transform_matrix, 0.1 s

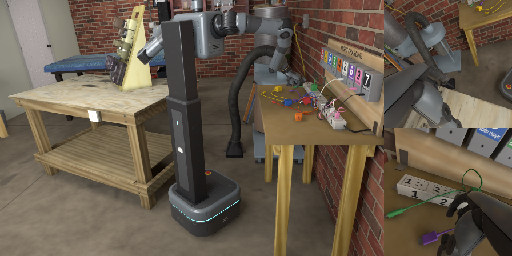R 629 -286 904, 21 14 -97, 43 -90 -4, 20, tips 18 21 107, 26 72 109, 6 44 75, -13 40 67. L 181 521 1112, -21 -4 -98, -92 34 18, 71, tips 17 13 122, 29 -104 124, 6 -44 75, -13 -40 67. Base. Camera -1043 -1316 1438, 55 74 -39, 78 -62 -8
right matrix: 0.875 0.434 0.214 0.629 0.411 -0.900 0.145 -0.286 0.256 -0.039 -0.966 0.904; gripper: 0.020; thumb: 0.018 0.021 0.107; index: 0.026 0.072 0.109; middle: 0.006 0.044 0.075; ring: -0.013 0.040 0.067
left matrix: -0.322 -0.924 -0.206 0.181 -0.941 0.336 -0.037 0.521 0.104 0.182 -0.978 1.112; gripper: 0.071; thumb: 0.017 0.013 0.122; index: 0.029 -0.104 0.124; middle: 0.006 -0.044 0.075; ring: -0.013 -0.040 0.067
base: 0.000 0.000 0.000

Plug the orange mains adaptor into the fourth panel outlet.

right matrix: 0.876 0.433 0.214 0.627 0.410 -0.901 0.144 -0.285 0.255 -0.039 -0.966 0.924; thumb: 0.018 0.020 0.108; index: 0.026 0.073 0.109
left index: 0.029 -0.106 0.124; middle: 0.006 -0.043 0.075
